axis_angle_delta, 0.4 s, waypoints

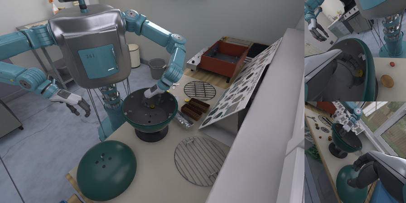R 479 -139 1002, 6 8 -99, 54 84 10, 33, tips 15 23 124, 23 71 125, 7 71 125. L 468 199 914, -5 4 -100, 21 98 2, 34, tips 16 -22 125, 24 -71 126, 6 -71 125. Base. Camera 1033 8 1492, -69 23 -68, 37 93 -5

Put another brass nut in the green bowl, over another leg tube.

right position: 0.0 0.0 0.0; rotation: -0.81 -0.59 0.03 0.3; gripper: 3.3; thumb: 0.0 0.0 0.0; index: 0.0 0.0 0.0; middle: 0.0 0.0 0.0
left position: -2.4 2.0 8.0; rotation: -0.04 -0.11 -0.99 5.5; gripper: 3.8; thumb: 0.0 0.2 0.0; index: 0.0 -0.2 0.0; middle: 0.0 -0.2 0.0
base: 0.0 0.0 0.0
